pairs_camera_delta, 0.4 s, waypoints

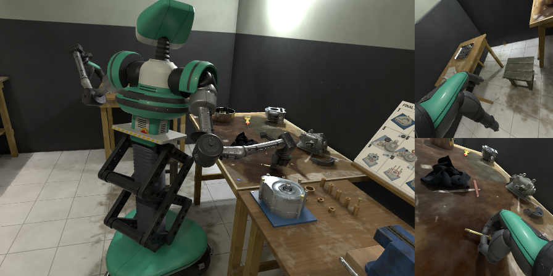R 296 139 1188, -28 82 49, 50 -31 81, 0, tips 17 37 106, 19 51 107, 7 45 64, -10 42 58, -21 41 52. L -706 -360 1639, -6 92 39, -50 32 -81, 96, tips 15 12 123, 21 -106 124, 4 -106 125, -13 -107 122, -28 -104 102. Base. Camera 581, 6 -92 -39

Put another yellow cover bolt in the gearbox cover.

R: position x=+41 y=-92 z=-99 rotation rx=-15.1 ry=+12.1 rz=-4.5 thumb thumb_x=+0 thumb_y=+3 thumb_z=-2 index index_x=+0 index_y=-3 index_z=-2 middle middle_x=+0 middle_y=+0 middle_z=+0 ring ring_x=+0 ring_y=+0 ring_z=+0 little little_x=+0 little_y=+0 little_z=+0 | L: position x=+0 y=+0 z=+0 | base forward=+0 left=+0 turn_left=+0.0
